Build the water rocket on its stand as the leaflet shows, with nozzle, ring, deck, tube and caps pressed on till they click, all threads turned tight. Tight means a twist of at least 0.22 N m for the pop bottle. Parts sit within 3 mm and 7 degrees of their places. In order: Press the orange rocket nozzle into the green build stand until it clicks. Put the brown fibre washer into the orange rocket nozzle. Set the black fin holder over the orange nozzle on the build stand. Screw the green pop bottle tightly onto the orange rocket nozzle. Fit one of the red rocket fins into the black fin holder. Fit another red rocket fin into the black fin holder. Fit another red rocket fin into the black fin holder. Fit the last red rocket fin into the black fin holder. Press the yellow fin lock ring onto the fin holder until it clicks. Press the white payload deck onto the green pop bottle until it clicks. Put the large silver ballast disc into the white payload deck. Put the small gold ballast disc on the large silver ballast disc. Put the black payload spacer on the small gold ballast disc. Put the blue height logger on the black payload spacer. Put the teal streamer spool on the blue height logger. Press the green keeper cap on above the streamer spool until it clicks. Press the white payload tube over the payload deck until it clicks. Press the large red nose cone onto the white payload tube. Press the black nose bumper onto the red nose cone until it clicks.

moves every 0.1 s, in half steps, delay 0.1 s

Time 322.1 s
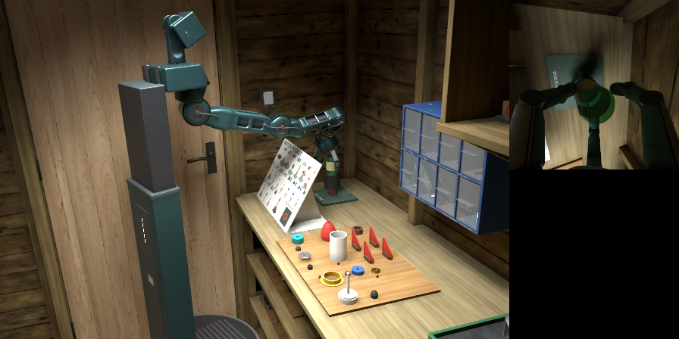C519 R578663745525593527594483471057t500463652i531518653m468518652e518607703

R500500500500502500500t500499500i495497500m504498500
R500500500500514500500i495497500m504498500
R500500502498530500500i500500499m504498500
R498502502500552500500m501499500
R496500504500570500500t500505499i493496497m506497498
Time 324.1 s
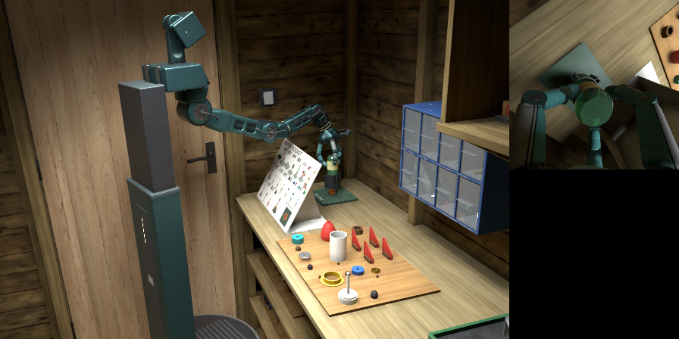C519 R579663746508593464422483440044t500465652i523513651m474515652e506617720

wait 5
Rt500506498i492496497m508495497
Rt500501500i499500500m501500500
R500498498t500499500i501500500m499500500
R500498498500498502500t500499500i501501500m499501500
R500500500500484500500t500498500i502501500m499501500
R498500500500468500500t500498500i502501500m498501500
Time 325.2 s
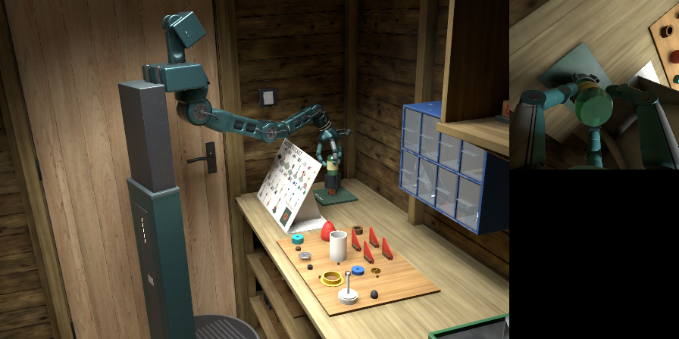C519 R579663746508593464423483438049t500463652i525515652m472516653e506617720

R496500498500448500500t500494500i510506500m492504500
R496500496500430500500t500495500m493504500
R496500496500416502500t500498500
R498500496500410502500t500501500
R498500494500408500500i501500501
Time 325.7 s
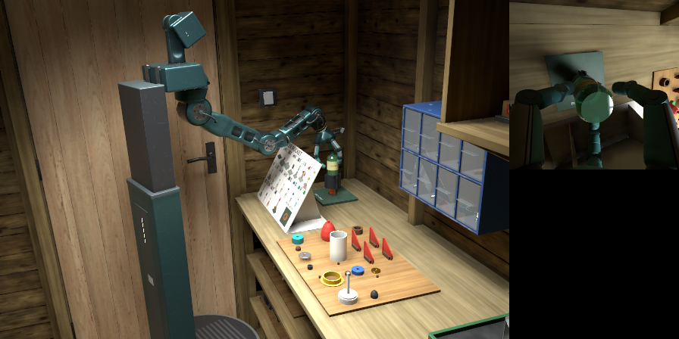C519 R578663746527593476473483405065t500458652i535520652m465520653e503627714

R498500494500408500500
R500500496500408500500
R502500496500410502500
R502498496500416502500
R502498496500424500500
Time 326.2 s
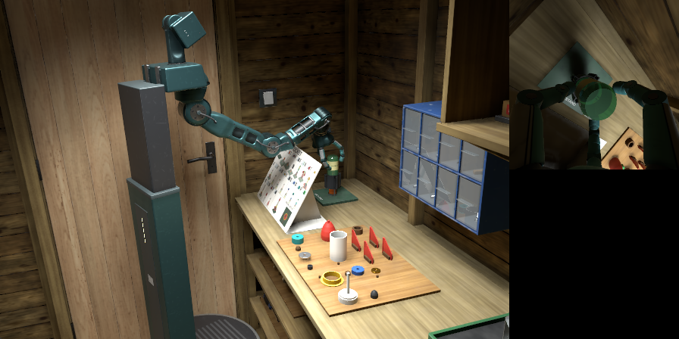C519 R578663745536593505555483418065t500459652i535520653m464521653e508627705

R500500496500442500500
R500498498500462502500
R500498500500482500500
hold
R500502500500500500500
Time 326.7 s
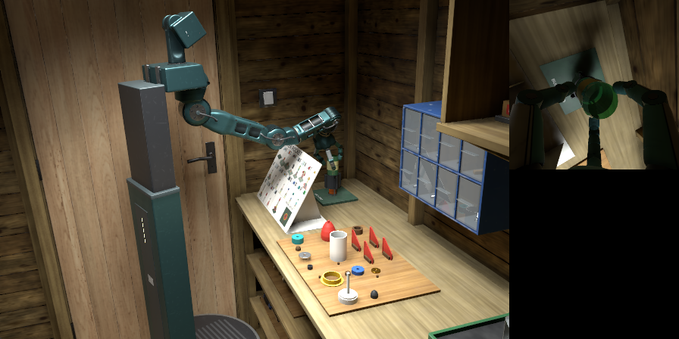C519 R578663745532593519582483445065t500459652i535520653m464521653e513619703

hold
hold
Rt500502500i497498500m503498500
R500502500t500505500i495497500m505497500
hold
Rt500504501i499500500m505497500
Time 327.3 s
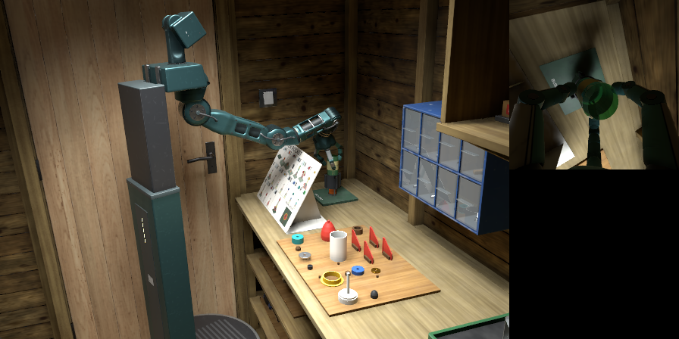C519 R578663745532593519582483445059t500462652i533519653m468519653e513619703

Rt500504500m505497500
R500500500500502500500t500505500m505497500
R500500500500516500500t500506500m505497500
R500500502500532500500t500501500m505497500
R500500504500554500500t500499500m505497500
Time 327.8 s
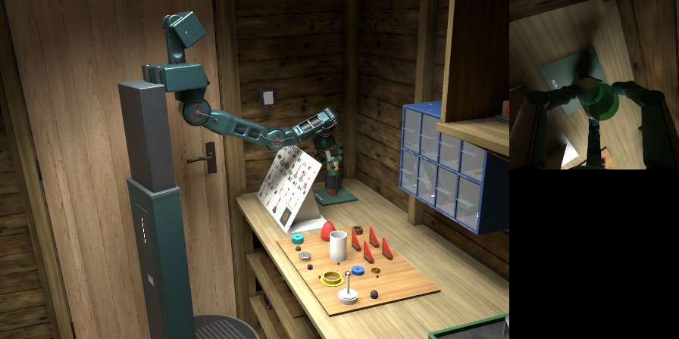C519 R578663745533593516577483439050t500468653i534520653m475515653e513620703

R500500504500572500500t500502499i498499499m501499499
R500500506500582500500t500509497i491495497m506496497
R500500506500590500500t500514496i486492496m511493495
R500500506500592498500t500516495i482489494m515491493
R502500504500592498500i483490494
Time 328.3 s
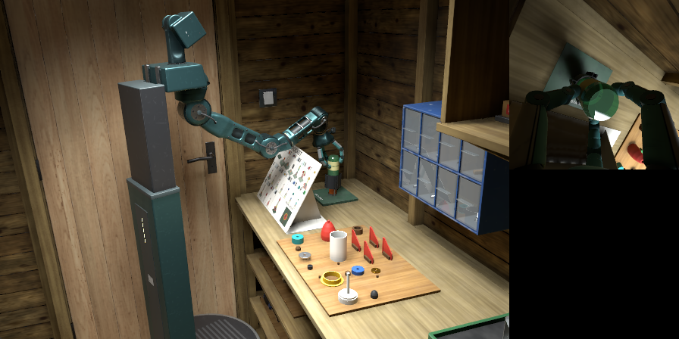C519 R578663746535593490516483403046t500469652i532518652m477513652e506629707

R502500502500592500500
R504498502500592500500
R504500502500584498500m514491493
R502500502500576498500
R500498500498558500500
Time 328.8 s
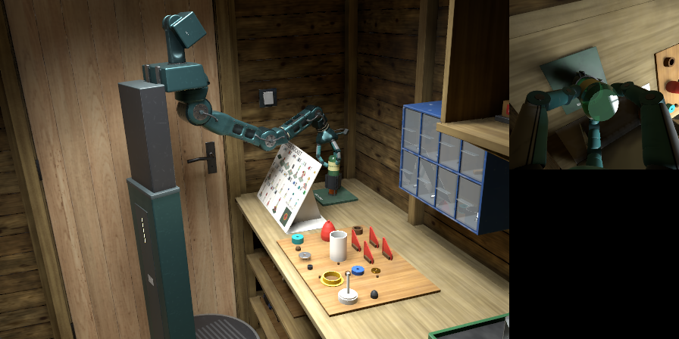C519 R579663746516593467439483423045t500469652i531518652m478513652e504624716

R500498500498538500500
R500498500500518498500i485490494m514491493
Ri485490495m514491494
R498498498500500500500i485490495m514491494
Ri485490495m513491494
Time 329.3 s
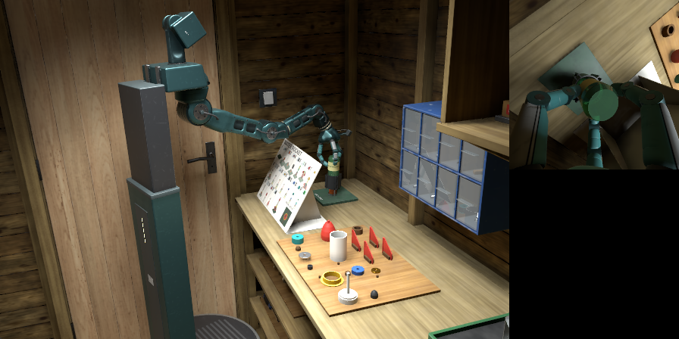C519 R579663746508593464422484440045t500469652i531518652m478513652e506617720

Ri485489494m513491493
Ri485489494m513490493
Ri485489494m513490493
Ri485489495m513490494
Ri485489495m513490494
Ri485489495m513490494
Ri486489494m513490493
Ri486489494m513490493
R498496500t500507498i493494498m507495497
Rt500501500i500500501m500500501
Rt500499500i501500500m499500500
R498496498t500499500i501501500m499501500
R500496498500494500500t500499499i501501499m498501499
R500498500500482500500t500498499i502501499
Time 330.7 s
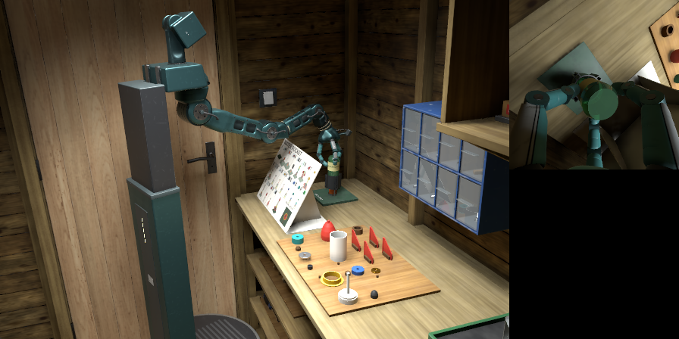C519 R578663746508593464422483440049t500466653i533519653m476514652e506617720

R496500500500464500500t500492500i506504500m490506500
R496500498500448500500t500493500m490506500
R496500498500440500500
R498500498500438500500t500499500i501500500m496502500
R498500498500446500500i498499500
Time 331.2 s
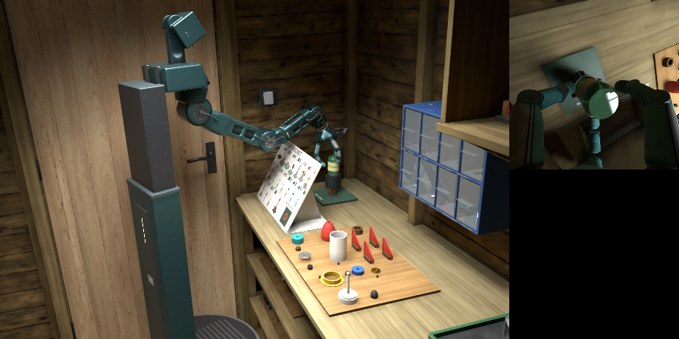C519 R578663746521593470449484415066t500459652i539522653m466519652e504625716

R500500498500462500500i496498500
R500500498500478502500
hold
R500500500500498500500
hold
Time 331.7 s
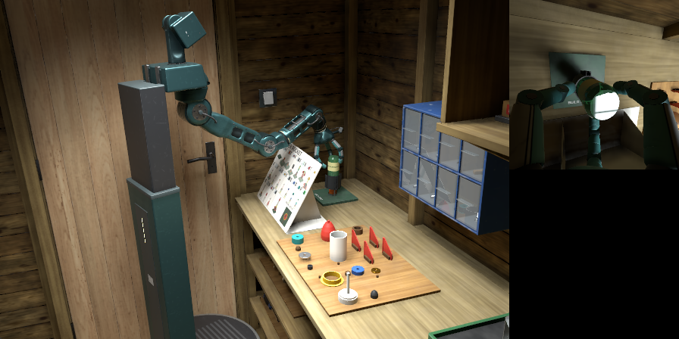C519 R578662746529593478478483404065t500459652i536521653m465520652e504628712

hold
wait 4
R500502500t500505500i495497500m504498500
hold
R500502500t500505500i500500499m504498500
Rt500505500i502501499m504498500
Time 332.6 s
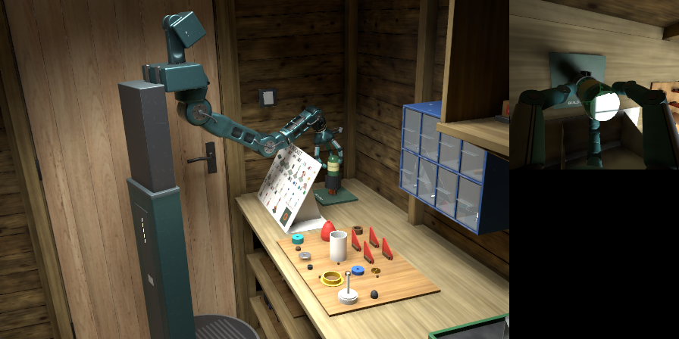C519 R578663746529593478479484404059t500463652i534519653m468519652e503629712

Rt500505500i502501500m504498500
R500500502500502500500t500505500m504498500
R500500502500514500500t500505500m504498500
R502500500500526500500t500505500m504498500
R502500500498544500500t500499500m503498500
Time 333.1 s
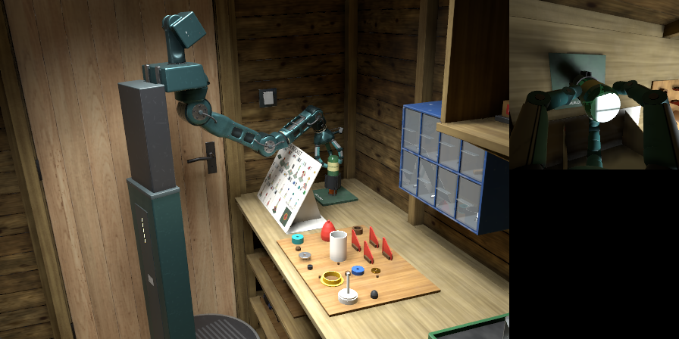C519 R578663746528593477474484405051t500470652i536521653m473516652e503628712

R502500502498558500500t500501500i499499500m501500500
R504500502500562500500t500506498i492495498m506497498
R504500502500560498500t500512496i485492496m512493495
R502498500500546498500t500514495i482490494m516491493
R500498500500530500500
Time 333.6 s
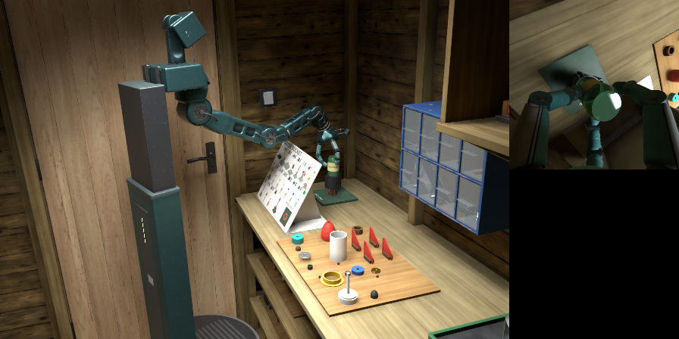C519 R579663746512593465431483430047t500472652i534520652m476514652e505620719

R500498500500516500500
Ri484491495
hold
hold
hold
hold
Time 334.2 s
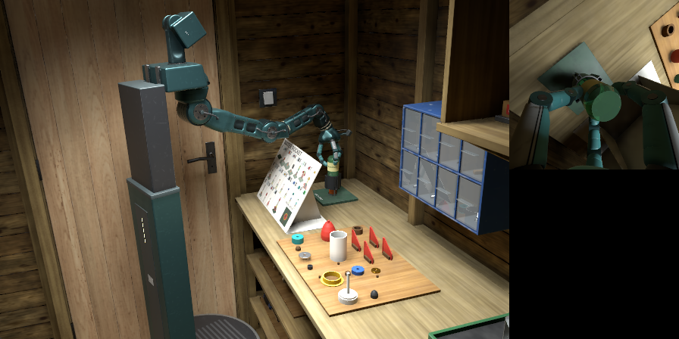C519 R579663746507593464422483440046t500473652i534520652m476514652e506616720

R498496500
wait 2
Rt500510497i487493497m511494496
R498494498t500503499i496498499m504498499
Rt500499500i501500500m499500500
R500496500498498500500t500499500
R500496500498488500500t500499500i501501500m499501500
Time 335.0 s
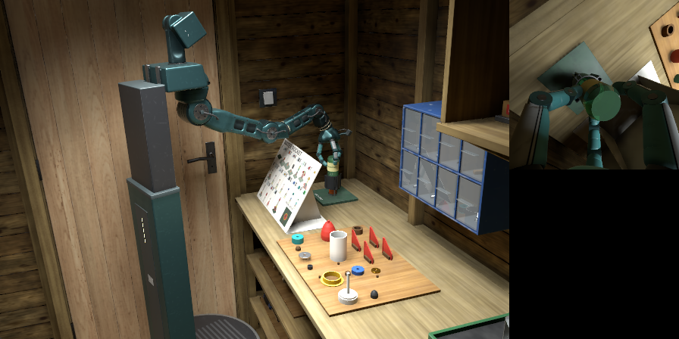C519 R579663746507593464422483440049t500471653i535520653m475514652e506617720

R498496500500474500500t500498500i502501500m499501500
R496500498500456500500t500493500i505503500m494504500
R496502498500442500500t500490500i507504500m491505500
R496502496500438500500i504503500
R496500496500442500500i501500500
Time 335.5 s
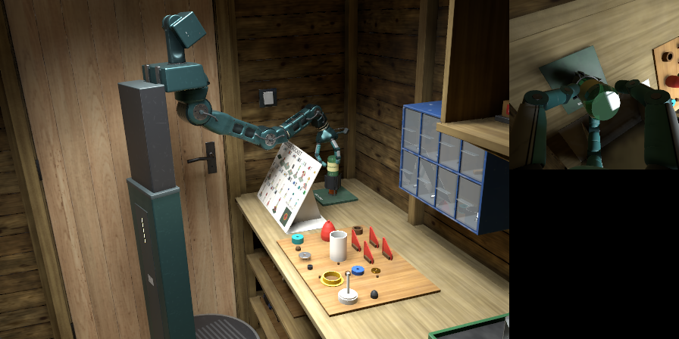C519 R578662746519593468445483418062t500464653i540523653m469518652e504624716

R498500498500454502500t500498500i498499500
R500500498500470502500i496498500
R500502500500484500500i496498500
Ri496497500
hold
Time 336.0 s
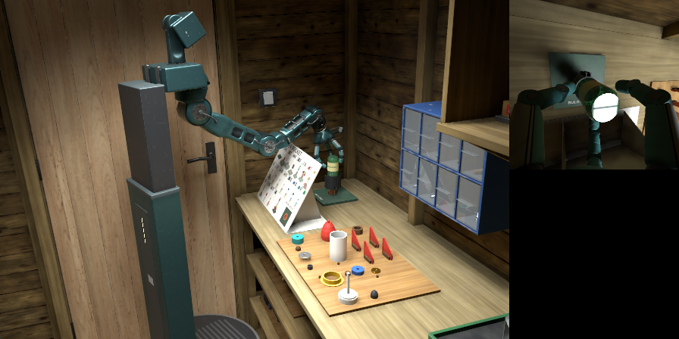C519 R578663746529593477478483404067t500459653i539522653m465520652e503629712

R500498500
Rt500503500i498499500m502499500
R500500500t500505500i495497500m504498500
R500502500t500505500
Rt500505500i495497500m504498500
Rt500505500i500500499m504498500
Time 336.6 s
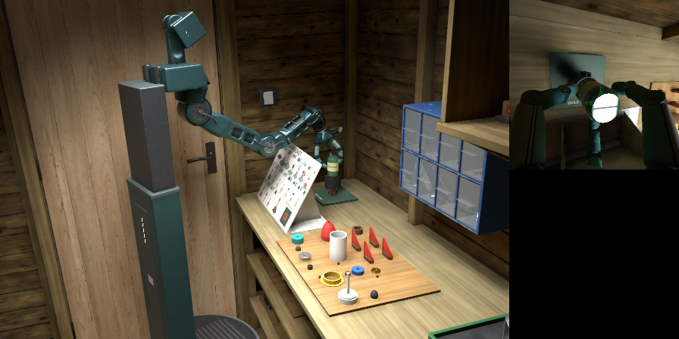C519 R578663746529593477478483404058t500464653i534519653m468519652e503629712

Rt500505500m504498500
R500500500500502500500t500505500i501501500m504498500
R500500500500512500500t500505500m500500501
R502500502500526500500t500505500m499500500
R502500502500544500500t500501499i498499499m502499499
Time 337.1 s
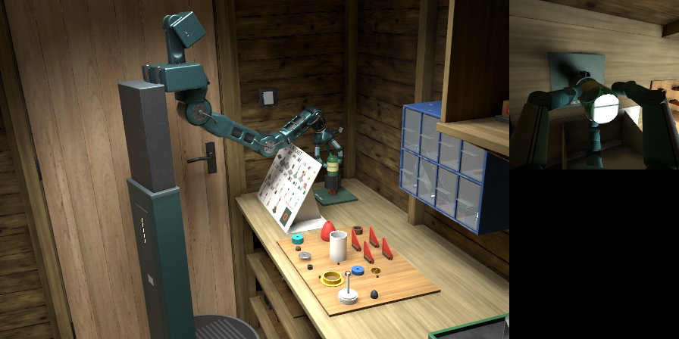C519 R578663746528593476475483405051t500471653i534520653m471517653e503628712

R504500502500558500500t500505498i492495498m509495497
R504500502500564500500t500510496i485491496m515491495
R502500502500560500500t500513495i482490494m518490493
R502498502500546498500
R502498500500532498500
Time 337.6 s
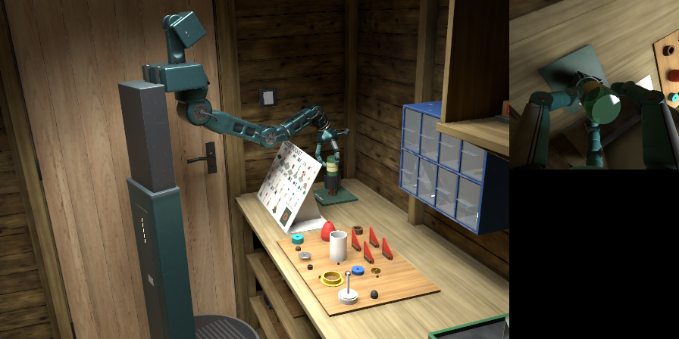C519 R578663746512593466432483429047t500474652i532519652m473516652e505620718

R500498500500518498500t500511496
Rt500510496
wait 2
R500500500t500505498i491495498m509495497
Rt500500501i499500500m501500500
Rt500499500i501500500m499500500
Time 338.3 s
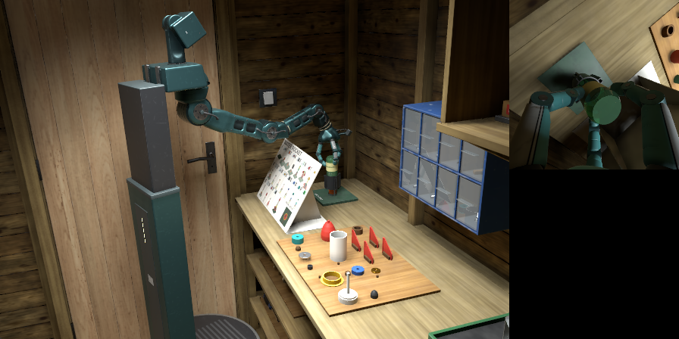C519 R579663746508593465422483440047t500475651i533519652m472516652e506617720

Rt500498500i501501500m499501500
R500488500i502501500m499501500
R500470500t500497500i502501500m498501500
R500452500t500491500i505503500m496502500
R498446498t500490501i503502500
R498454498i501501500
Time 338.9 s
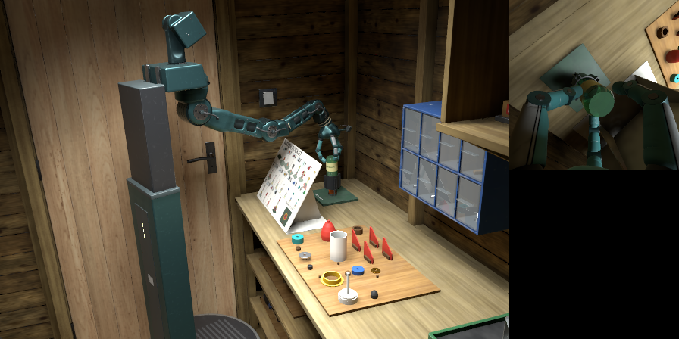C519 R579657746508593464422484440056t500469652i536521653m469518653e507615721

R500466500i498499500
R500482500i497498500
Rt500499500i496498500
hold
hold
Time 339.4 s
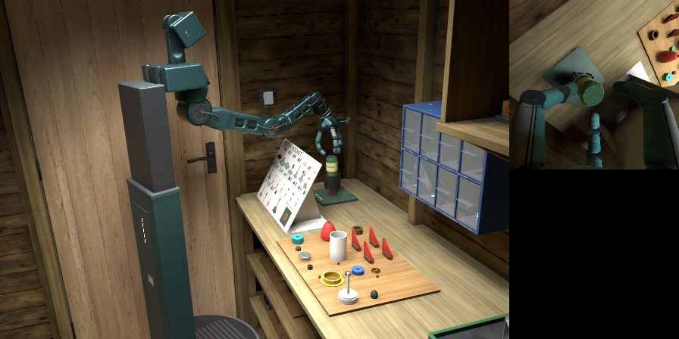C519 R578649746508593464422484440062t500462653i535520653m466519653e507612721

hold
hold
R502502502
hold
R500500500
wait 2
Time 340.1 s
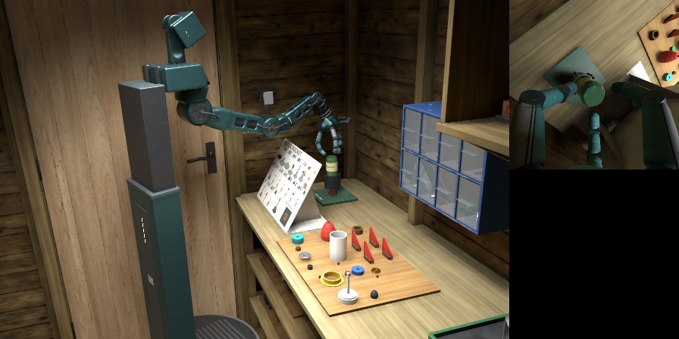C519 R579649746508593464422484440061t500461653i534519653m466519653e508612721

R500498500t500498500i502501500m498501500
Rt500494500i505503500m495503500
Rt500495500
R500500500500498500500
R500508500500488500500
R498518500500474500500
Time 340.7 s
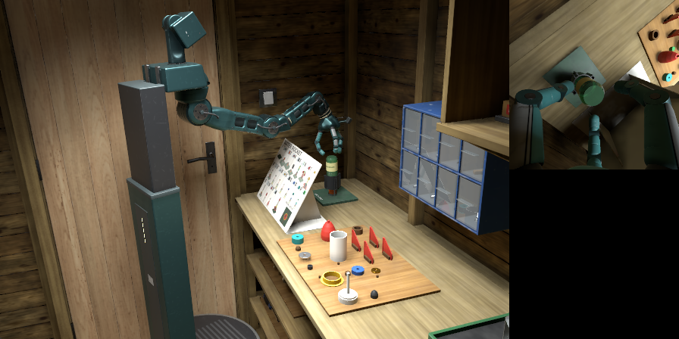C519 R579649746508593464422484440071t500456653i538522653m462522653e508612721

R496530498500456500500
R496540498500442500500
R498542496500438500500
R498540496500440500500
R498532498500454500500
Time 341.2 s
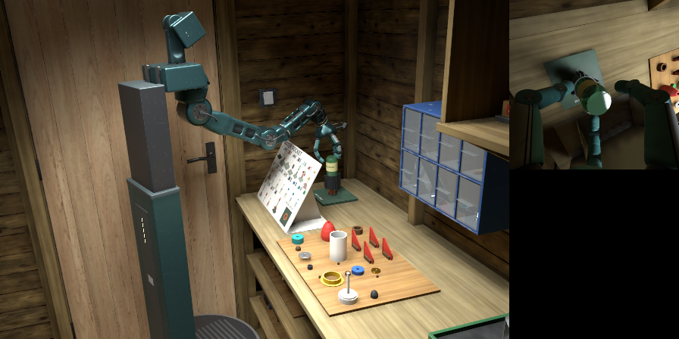C519 R578658746522593471454484413072t500456653i538522653m462522653e504624715

R500520498500470500500
R500510500500484502500
hold
R500500500500500500500
hold
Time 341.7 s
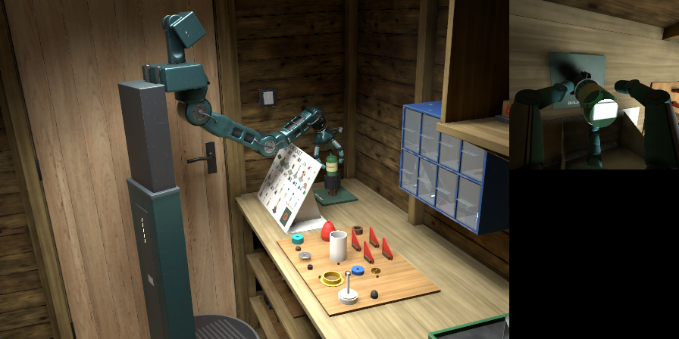C519 R578663746529593477479483404072t500456653i538522653m462522653e504628712

Rt500503500i497498500m503498500
Rt500505500i495497500m505497500
R500502500t500505500
Rt500505500i495497500m505497500
Rt500506500i495497500m505497500
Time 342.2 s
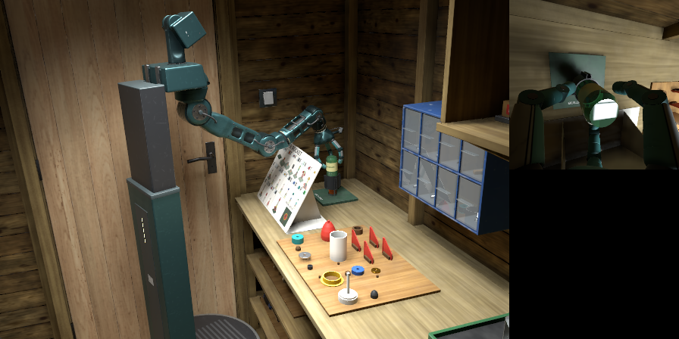C519 R578663746529593477478483404063t500460653i535520653m465520653e503629712

Rt500506500i495497500m505497500
Rt500506500i495497500m500500499
Rt500506500i495497500
Rt500506500i499500500
Rt500506500
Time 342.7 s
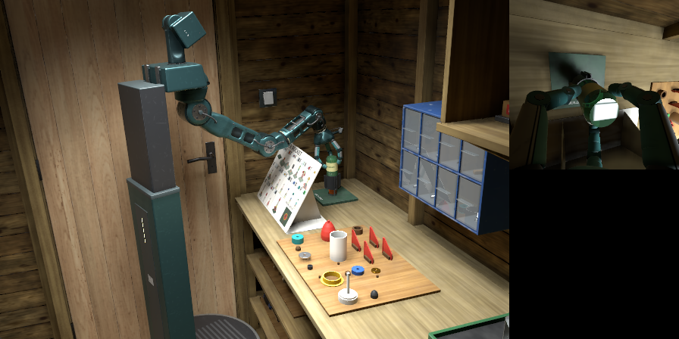C519 R578663746529593477478483404051t500469653i529517653m468519652e503629712

Rt500506499
Rt500503499i493496498m504498500
R500500500500502500500t500507497i486492495m511494497
R500498500500512500500t500512495i480489492m517490495
R500498500500526500500m517491494
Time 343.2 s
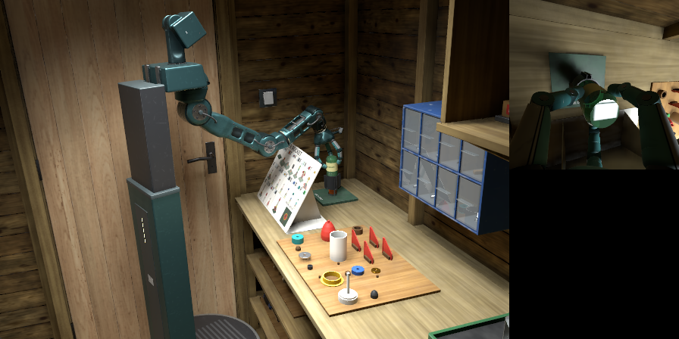C519 R578663746529593477478483404047t500474653i528516653m468518652e503628712

R500498502500544500500t500512495
R502498504500560500500i483491493
R502500504500564498500i486492494
R502500504500562498500t500510496i488494495
R502500504500550498500i489495495
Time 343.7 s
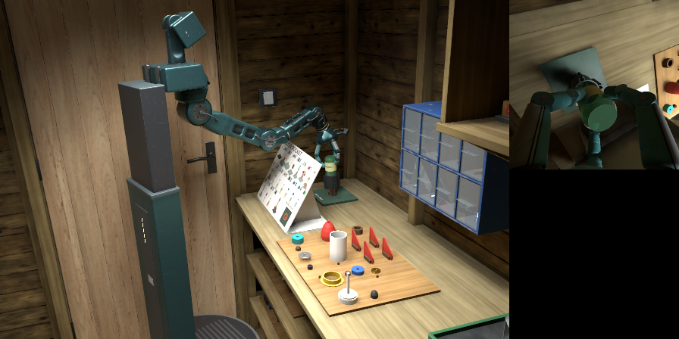C519 R579663746516593467441483421044t500476651i523513651m465520653e504623717

R500500504500536498500i490496496
R500500504500520498500i491497497
Ri490497496m522487492
Ri489496496m521487493
Ri488497496m520487493
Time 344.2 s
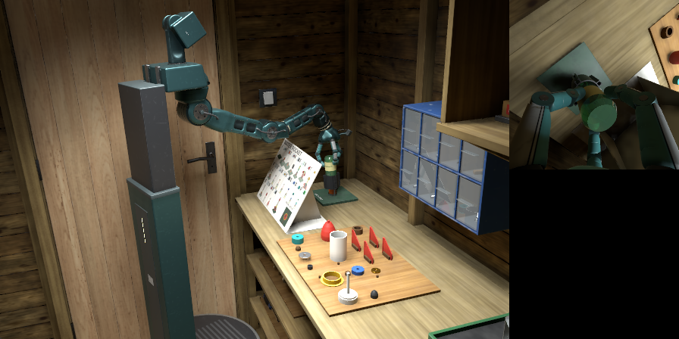C519 R579663746508593464423483439044t500476651i523513651m465520653e506616720

Rt500507497i491498497m515490495
Rt500502499i497499499m505497499
Rt500499500i501500500m499500500
Rt500499500m499501500
Rt500498500i501501500m499501500
R500500500500502500500t500498500i502501500m498501500
Rt500493500i506504500m495503500
Rt500490501i508505500m496502500
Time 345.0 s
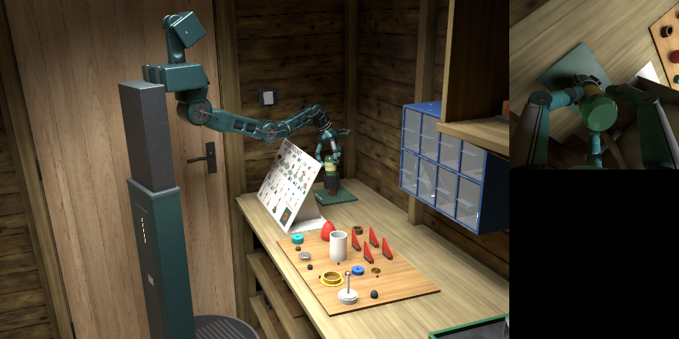C519 R579663746508593464422483440049t500473651i525515652m463521653e506616720

Rt500491501m498501500
Rm501499500
Rt500497500i501501501m503498500
Rm504498500
Rm504497500
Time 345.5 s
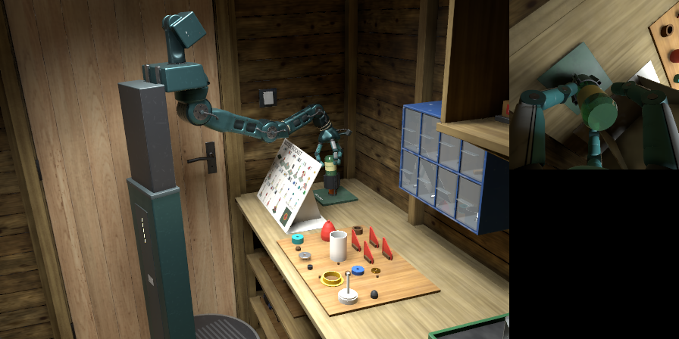C519 R579663746508593464422483440064t500462652i533519652m461523653e506616720

Rm504498500
hold
R500496500
R500484500m502499500
R500470500
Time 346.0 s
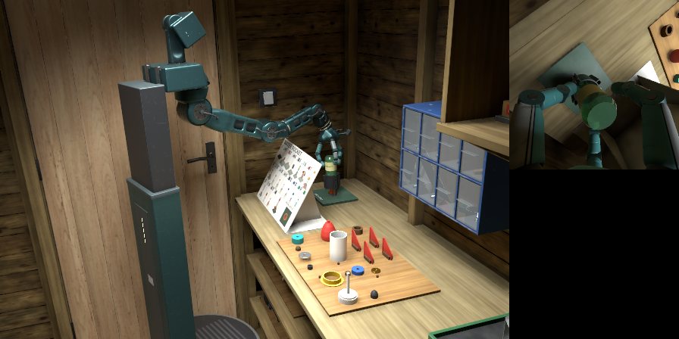C519 R579662746507593464422483440062t500461652i533519653m465520653e506616720

R500456500
R500448500m502499499
R500454500m503498499
R500466500
R500484498m501500500
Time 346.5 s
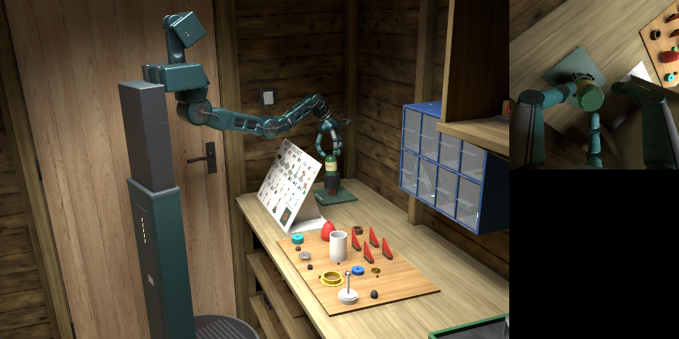C519 R579651746508593464422484440060t500461652i533519653m467519652e507612721

R500494500m499501500
hold
hold
R493484509502494504500t500502500i497498499m502499500
R486464521504488506500t500508500i492495499m507496500
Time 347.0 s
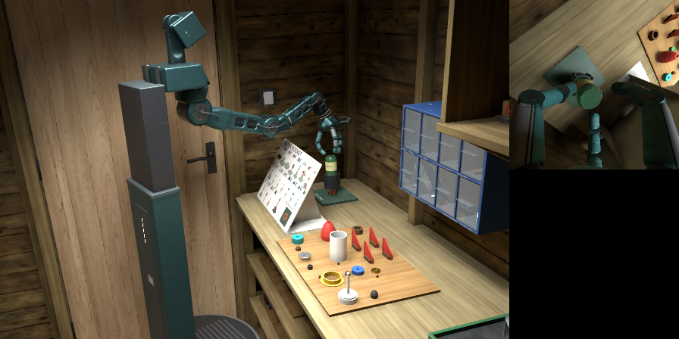C519 R578649746507593464422483440060t500461652i533519653m467519652e508611721

R475442534507480511500t500511500i489494500m510494500
R466424543509470515500t500512500i490494500m510494500
R464414543507466513500i494497500
R465420539507468511500t500504499i495497498m505497498
R472438530505474508500t500501500i499499500m501499500
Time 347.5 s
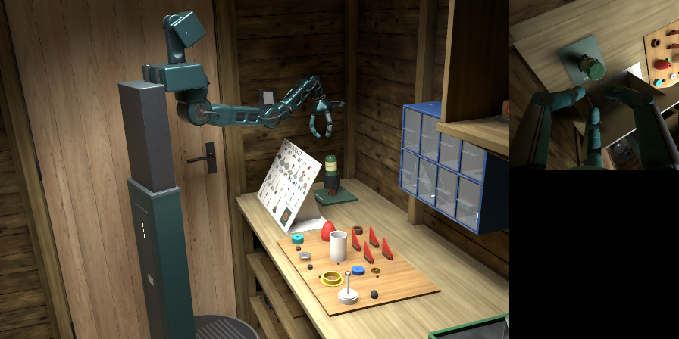C519 R571630757506596472441480421033t500475652i521512652m478513652e509602725

R480458518504482506500
R491480507502490504500t500505498i494497498m506497498
Rt500501500i499500500m501500500
Ri499500500m501500500
R500500500t500504499i495497498m505497498
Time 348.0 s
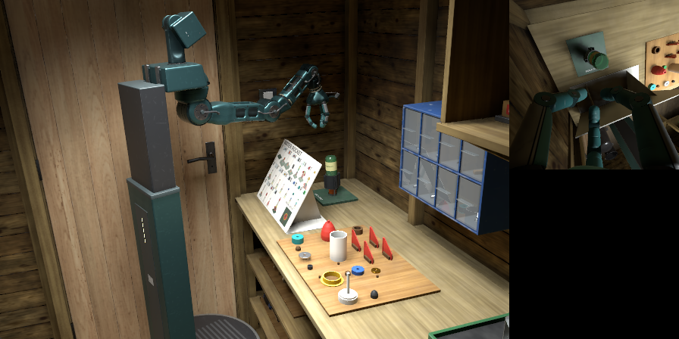C519 R567623760505597474452480414026t500478651i518510651m481511651e509596726

Rt500499501i501500501m499501501 B499500499
Rt500504499i495497499m505497499 B495500492
Rt500499501i503502502m498501502 B488500480
R500498494t500503499i497498499m503498499 B479501465
Rt500499501i503502501m498501501 B471501452
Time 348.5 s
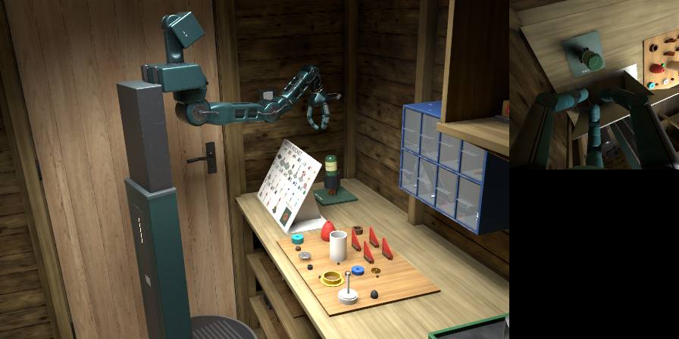C519 R568624754504596474449480417022t500480652i516509652m484510651e509596723

Rt500499501m498501501 B464502442
R496496496 B459502434
B457503430
B456503428
R500500500500502500500 B457503430
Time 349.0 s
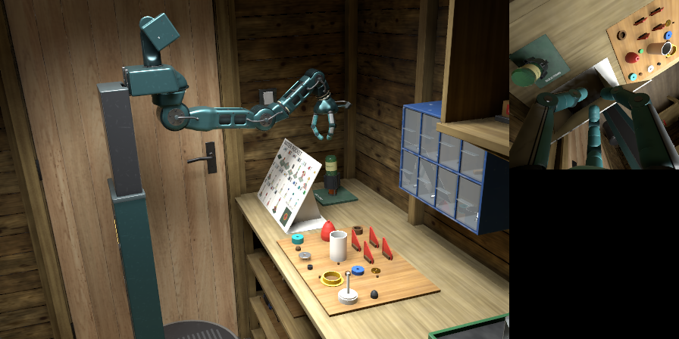C519 R566623704498597474430480431025t500479653i518510652m482510652e502596692

B460503436
R500500502 B465502443
B470502454
R502502506 B478501466
R504502506 B487501480
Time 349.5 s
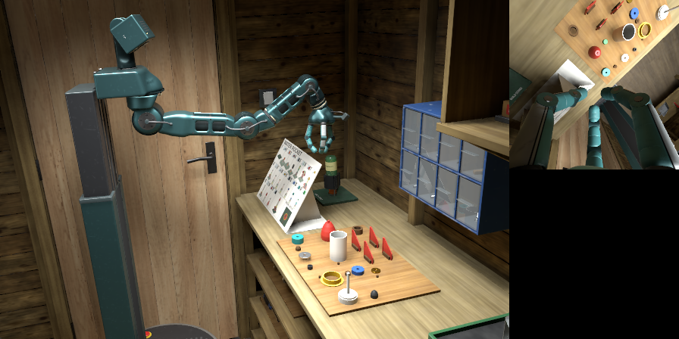C519 R554623662492597476416480449025t500479653i518510652m482510652e488596663

R506502506500498500500 B496501491
R506504504 B506500490
B516500478
B526500461
R506504494 B534499447
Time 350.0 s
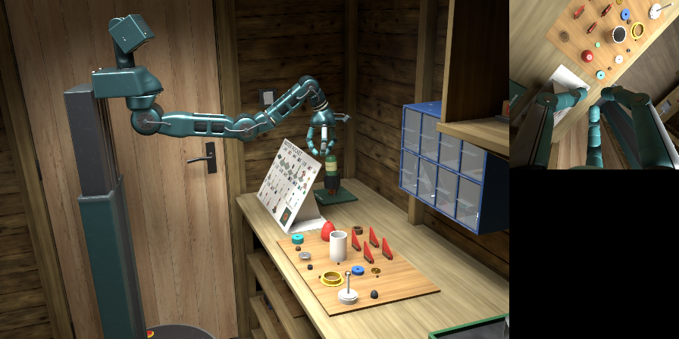C519 R556622653491597476413481454025t500479653i518510652m482510652e488596657

R507504493 B540498435
B545497429
R500500496 B549497426
B549497427
B547497429
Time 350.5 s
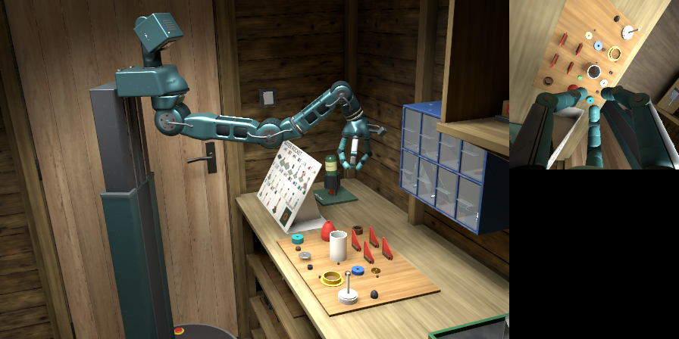C519 R576623608485597479405480477025t500479653i518510652m482510652e509596631

B542497435
B537497444
B529498457
R496496504 B519499472
R497496508 B509499488
